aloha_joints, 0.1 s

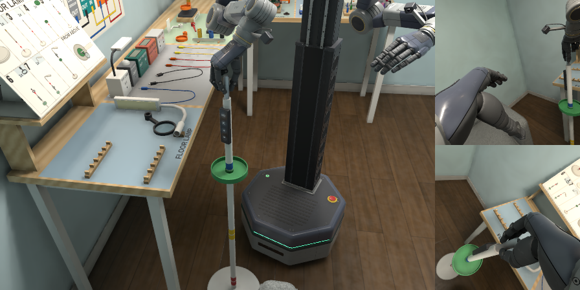R joints 8 32 -57 90 -10 -105 81, 488 -73 1090, 0 0 -100, 78 -63 0, 7, tips 15 34 124, 23 56 125, 5 57 125, -10 42 56, -22 41 51. L joints 5 -22 61 111 92 -92 -56, 287 308 1149, 40 -50 -77, -86 9 -50, 96, tips 15 12 123, 21 -106 124, 4 -106 125, -13 -107 122, -28 -104 102. Torso joints 832. Base. Camera 1308 442 1604, -66 -45 -60, -53 84 -5
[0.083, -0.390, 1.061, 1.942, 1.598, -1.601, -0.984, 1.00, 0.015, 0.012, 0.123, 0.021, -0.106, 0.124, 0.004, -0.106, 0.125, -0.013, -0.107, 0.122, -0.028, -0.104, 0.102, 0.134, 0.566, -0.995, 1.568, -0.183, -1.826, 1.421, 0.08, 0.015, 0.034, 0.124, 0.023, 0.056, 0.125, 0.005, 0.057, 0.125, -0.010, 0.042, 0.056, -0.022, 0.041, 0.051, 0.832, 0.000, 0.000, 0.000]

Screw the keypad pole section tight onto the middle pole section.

[0.085, -0.392, 1.060, 1.943, 1.599, -1.600, -0.985, 1.00, 0.015, 0.012, 0.123, 0.021, -0.106, 0.124, 0.004, -0.106, 0.125, -0.013, -0.107, 0.122, -0.028, -0.104, 0.102, 0.170, 0.552, -1.014, 1.599, -0.180, -1.794, 1.358, 0.00, 0.015, 0.035, 0.123, 0.023, 0.055, 0.125, 0.005, 0.056, 0.125, -0.010, 0.042, 0.056, -0.021, 0.041, 0.051, 0.832, 0.000, 0.000, 0.000]
